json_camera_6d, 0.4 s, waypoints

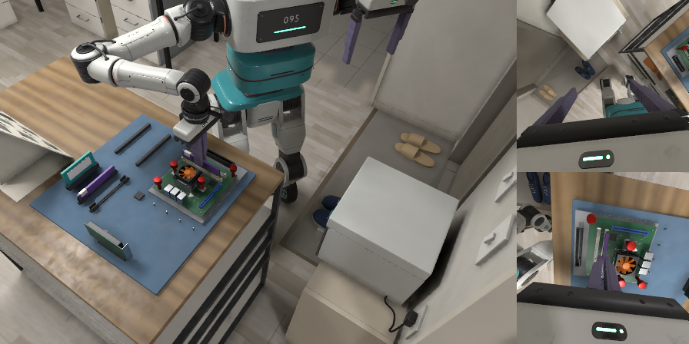R -162 -35 1069, -6 62 78, -53 64 -55, 6. L 293 -313 1007, -6 62 78, -92 26 -28, 128. Base. Camera 903, 6 -62 -78
{"right": {"position": [-0.162, -0.035, 1.069], "rotation": [0.844, 0.451, -0.291, -0.533, 0.641, -0.553], "gripper": 0.006}, "left": {"position": [0.293, -0.313, 1.007], "rotation": [0.379, 0.738, -0.557, -0.923, 0.264, -0.279], "gripper": 0.128}, "base": [0.000, 0.000, 0.000]}

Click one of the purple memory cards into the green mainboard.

{"right": {"position": [-0.162, -0.029, 1.077], "rotation": [0.845, 0.447, -0.293, -0.531, 0.640, -0.555], "gripper": 0.000}, "left": {"position": [0.293, -0.313, 1.008], "rotation": [0.379, 0.738, -0.558, -0.923, 0.264, -0.278], "gripper": 0.128}, "base": [0.000, 0.000, 0.001]}
